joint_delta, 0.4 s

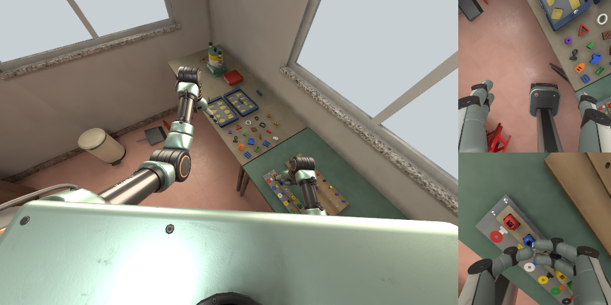R joints -7 7 91 7 -84 93, 378 -282 46, 0 0 -100, -5 -100 0, 0, tips 0 -10 129, 12 8 130, -12 7 130. L joints 38 -9 70 -8 -108 93, 598 165 262, 0 0 -100, 0 -100 0, 126, tips 0 75 145, 12 -74 147, -12 -74 147. Torso joints 890. Base. Camera 118 3 853, 47 2 -88, 5 -100 0

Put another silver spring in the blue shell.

R492489502490505500501t500501500i500500499m500500500 B500500500
